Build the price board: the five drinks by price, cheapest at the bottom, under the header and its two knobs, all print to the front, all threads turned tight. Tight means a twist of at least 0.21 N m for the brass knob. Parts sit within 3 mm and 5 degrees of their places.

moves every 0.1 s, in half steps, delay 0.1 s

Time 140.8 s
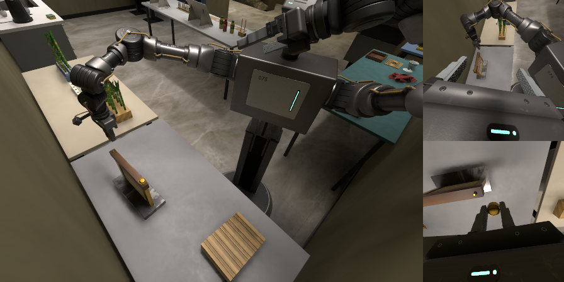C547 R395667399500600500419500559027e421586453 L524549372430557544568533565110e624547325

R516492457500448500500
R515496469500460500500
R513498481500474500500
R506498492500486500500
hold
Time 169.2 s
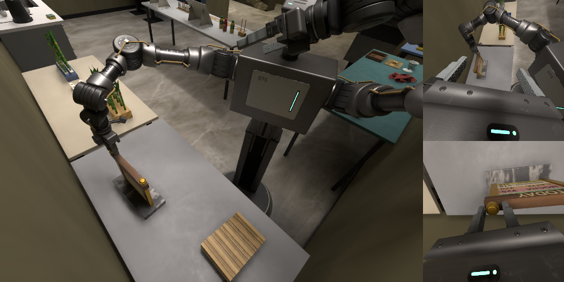C547 R399676388500600500587500451038e422589441 L524550371430557544568533565110e624547325

R500498503500380500500
R501498502500380500500
R502500499500380500500
R500500500500380500500
R500500500498382501500e498504504
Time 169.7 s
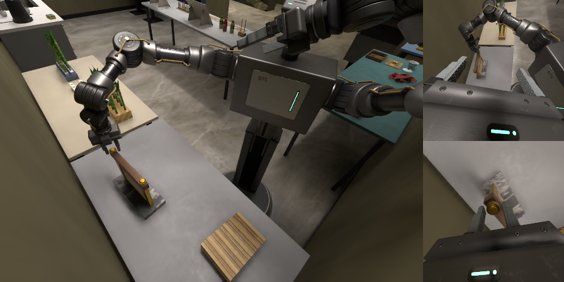C547 R399676388500600500586500552038e422586441 L524549372430557544568533565110e624547325

R500500500498382501500
R500500500500380500500
R500498500500380500500e502494496
R500500500500382500500e500500500
R500500500500380500500
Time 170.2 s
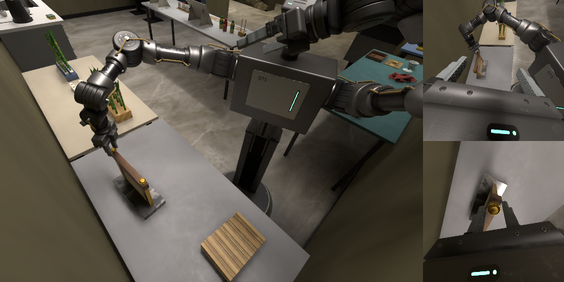C547 R398676388500600500499500600038e422586440 L524549372430557544568533565110e624547325

R500500500500380500500e500502500
R500498500498380501500
R501500502498382501500e498504504
R500498500500380500500e498506501
R501500502501382502500
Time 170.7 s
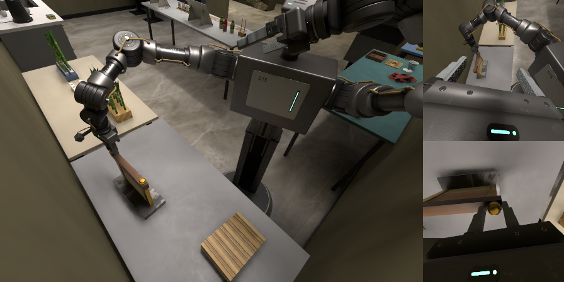C547 R398676388500600499413500549038e422586441 L524549372430557544568533565110e624547325

R500500500500378500500
R502500499500378500500e500500500
R500500500500382500500
R501500502500382500500e498506501
R500498500500388500500
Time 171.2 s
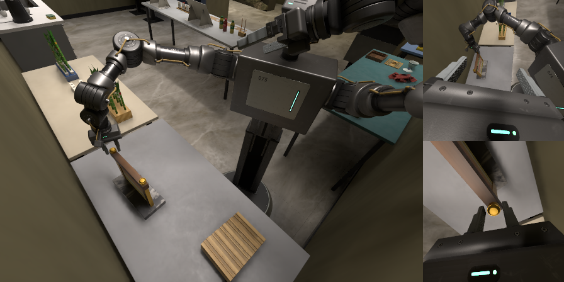C547 R398676388500600500414500449038e422586441 L524549372430557544568533565110e624547325

R500500500500428500500
R500500500500470500500
hold
R500498500500500500484
hold
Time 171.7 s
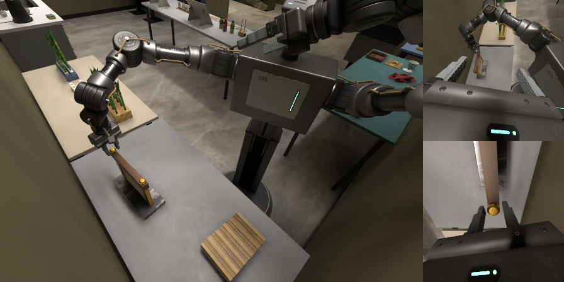C547 R398676388500600500444500417038e422586441 L524549372430557544568533565110e624547325

hold
hold
R502500499500508500500
R502500499500546500495
R502500499500590500500
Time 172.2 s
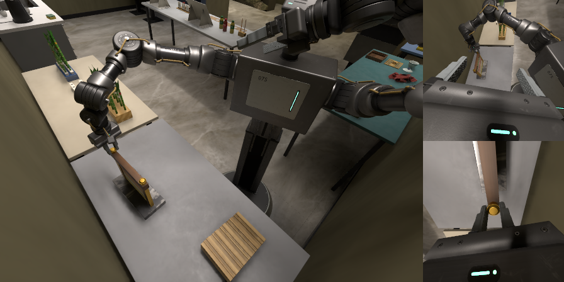C547 R398676388500600500440500420026e422586441 L524549372430557544568533565110e624547325

R500500500500616500500
R500500500500618500500
R500500500500620500500
R502500499500620500500e498510504
R502500499500620500500
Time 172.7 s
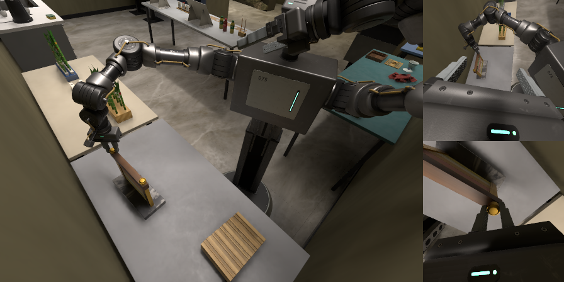C547 R398676388500600500400500507026e422590441 L524549372430557544568533565110e624547325

R502500499500620500500e500504503
R502500499500618500500e500500503
R502500499500618500500
R502500499500620500500e500498500
R502500499500620500500
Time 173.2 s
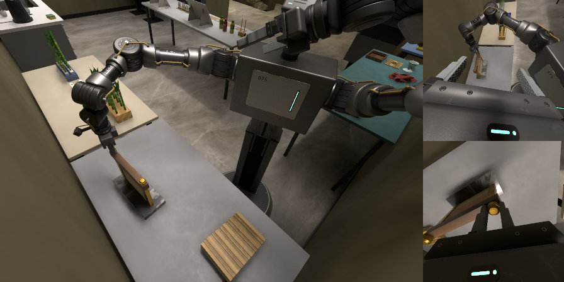C547 R398676388500600500456500590026e421591442 L524549372430557544568533565110e624547325

R502500499500618500500e500500500
R502500499500620500500e500498500
R502500499500620500500
R502500499500620500500e500502500
R502500499500620500500e501494502
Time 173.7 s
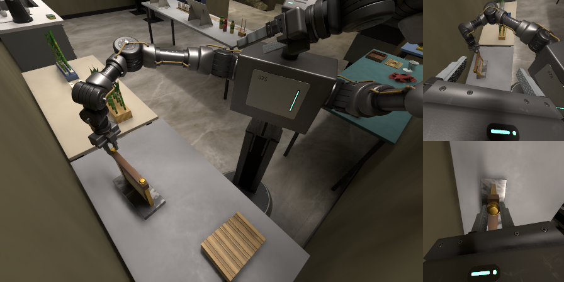C547 R398676388500600500556500583026e421591442 L524549372430557544568533565110e624547325

R502500499500618500500
R502500499500620500500e500500500
R502500499500616500500e500500503
R502500499500598500500
R502500499500576500500
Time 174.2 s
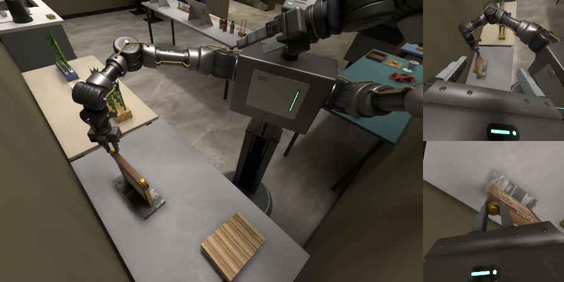C547 R398676388500600500600500496026e421591442 L524549372430557544568533565110e624547325

R502500499500562500500e500500503
R502500499498560501500e501490502
R502500499498558501500
R502500499500560500500
R502500499499560498500
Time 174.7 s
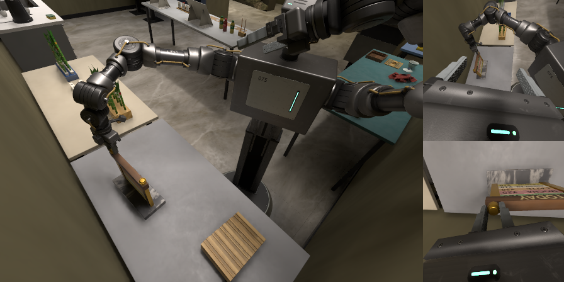C547 R398676388499600500583500444026e421590442 L524549372430557544568533565110e624547325

R502500499499560498500
R500500497500560500500e502492499
R502500499500494500500e500500500
R503498500
hold
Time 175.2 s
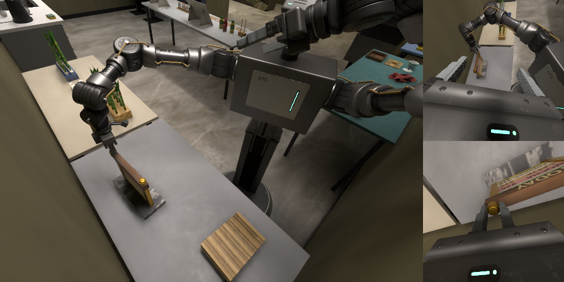C547 R398676388500600500565500424026e421591442 L524549372430557544568533565110e624547325

hold
hold
R502498499500502500490
R502498499500508500500e502492499
R500498500500512500500e502490496
R500498500500514500500
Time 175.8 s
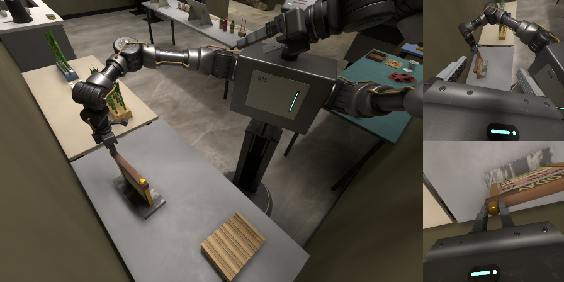C547 R398676388500600500565500424026e421591442 L524549372430557544568533565110e624547326

R502498499500516500500
R502498499500516500500
R502498499500512500500
hold
hold
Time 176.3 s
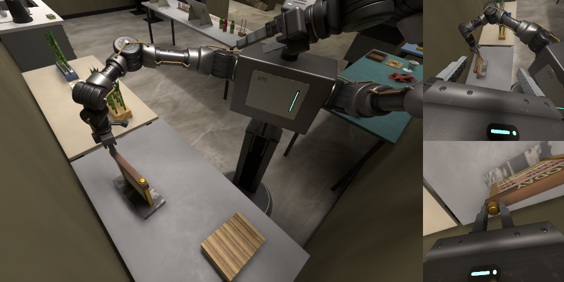C547 R398676388500600500557500418026e421591442 L524549372430557544568533565110e624547326

R502498499500502500529
hold
hold
hold
R501500502
hold
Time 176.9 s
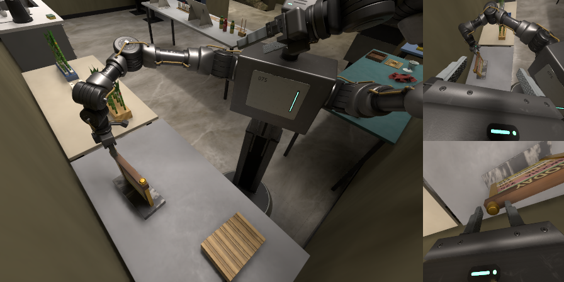C547 R399676388500600500557500418055e421591442 L524549372430557544568533565110e624547326

R500498503
R498482501
R498462501500498500500
R493442511500484500500e506456510
R488436526500470500500e507450520
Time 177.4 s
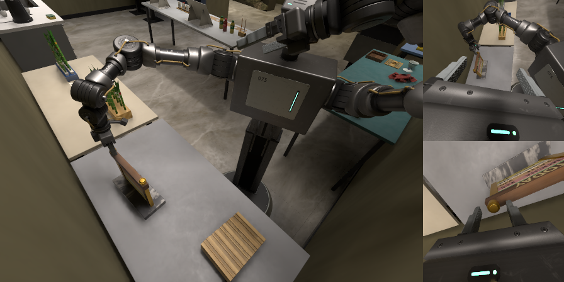C547 R398673388500600500557500418055e422589442 L524549372430557544568533565110e624547326

R480446535500458500500
R478464542500452500500
R475476542500450500500
R475478542500450500500
R479478537501452502500
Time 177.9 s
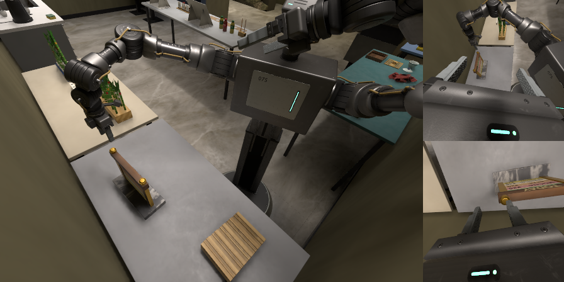C547 R393661397500600499582499442055e422582449 L525549372430557544568533565110e624547326

R482480531501460502500
R488484523501470502500
R493488516502480499500
R496494508502490499500
R497498503500496500500
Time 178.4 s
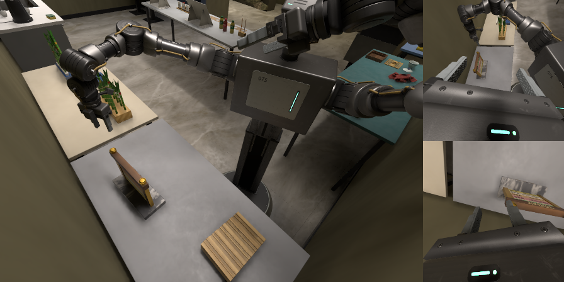C547 R389656404500600500596500471055e422580454 L525549372430557544568533565110e624547326

R499500498
hold
hold
hold
hold
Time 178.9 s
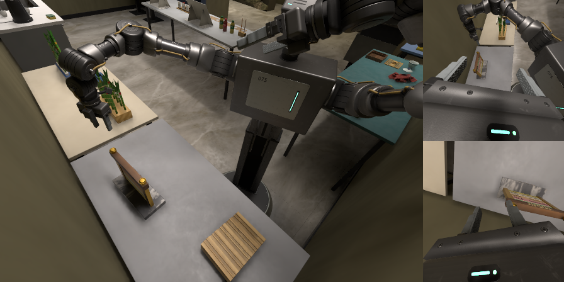C547 R389656404500600500596500473055e422580454 L524549372430557544568533565110e624547326

hold
hold
hold
hold
